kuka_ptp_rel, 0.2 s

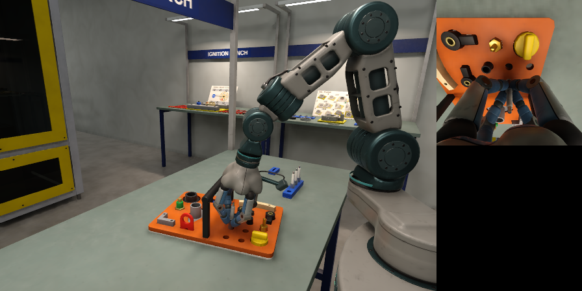R joints 58 -89 9 132 4 27 -31, 447 19 50, 20 5 -98, 48 86 15, 11, tips 0 -15 157, 15 0 157, 0 15 157, -15 0 157. Torso joints 591. Base. Camera 131 551 413, 55 -80 -26, -82 -57 1

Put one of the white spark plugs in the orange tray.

PTP_REL {A1 -0.04, A2 0.06, A3 0.81, A4 0.40, A5 -0.04, A6 -1.23, A7 0.07}
GRIP(0.0)
